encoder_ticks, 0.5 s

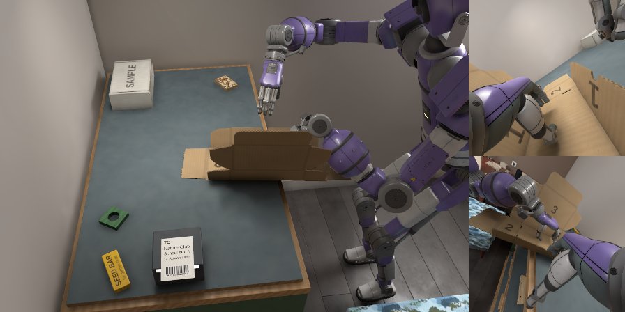R joints 84 51 -49 103 91 -69 -25, 514 -132 979, 4 10 -99, 39 92 11, 96, tips 21 -10 124, 21 106 124, 4 106 125, -13 109 121. L joints 53 13 -36 109 -12 -74 41, 591 62 906, 41 0 -91, -91 -3 -41, 53, tips 16 -16 119, 21 -84 125, 4 -84 126, -12 -84 122. Torso joints 417. Base. Camera 772 963 1796, -9 -72 -69, -99 12 0
3009,2623,1491,3220,3083,1267,1762,96,21,-10,124,21,106,124,4,106,125,-13,109,121,2653,2200,1644,3291,1915,1203,2515,53,16,-16,119,21,-84,125,4,-84,126,-12,-84,122,417,0,0,2048

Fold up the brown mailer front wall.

2984,2534,1545,3051,3233,1268,1529,71,15,3,124,21,87,125,4,88,125,-13,88,122,2642,2201,1637,3270,1899,1228,2527,70,18,1,121,21,-85,125,4,-84,126,-12,-84,122,417,0,0,2048
